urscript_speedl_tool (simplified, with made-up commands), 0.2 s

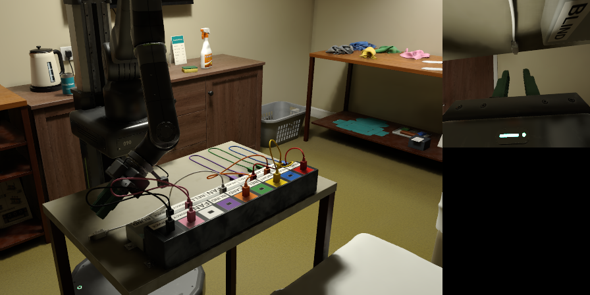R -282 496 834, -62 62 -48, 61 0 -79, 26. Base. Camera 566, 0 38 93, 100 0 0

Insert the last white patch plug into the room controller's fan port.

speedl(in_tool([0.085, 0.004, 0.052, -0.01, 0.01, 0.01]), a=5)
rq_move(195)
set_base([0.000, 0.000, 0.00])
